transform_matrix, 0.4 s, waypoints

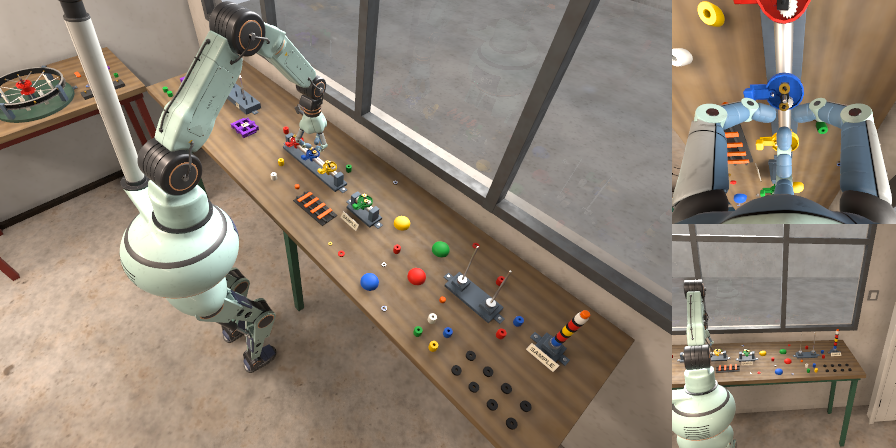R 498 67 101, 1 0 -100, 86 -51 1, 21, tips 0 -19 133, 16 9 133, -16 9 132. Base. Camera -192 -851 1021, 42 49 -76, 76 -65 0
matrix: 0.514 0.858 0.014 0.498 0.858 -0.514 0.004 0.067 0.011 0.009 -1.000 0.101; gripper: 0.021; thumb: 0.000 -0.019 0.133; index: 0.016 0.009 0.133; middle: -0.016 0.009 0.132
base: 0.000 0.000 0.000

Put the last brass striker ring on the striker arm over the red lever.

matrix: 0.514 0.858 0.013 0.498 0.858 -0.514 0.004 0.067 0.010 0.009 -1.000 0.115; thumb: 0.000 -0.018 0.133
